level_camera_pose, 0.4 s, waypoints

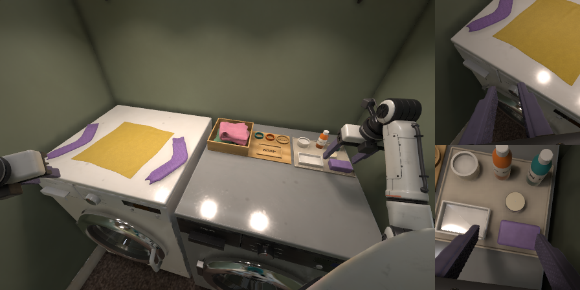R 445 456 473, 7 93 36, 98 1 -22, 86. L -438 356 301, -31 74 60, 89 0 46, 32. Head -27 40. Camera 523, 0 64 77, 100 0 0
R611614368507593536598501478086 L390589325469574560589500546032 E500500

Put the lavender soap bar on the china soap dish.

R616615368509593535597500475086 E501499
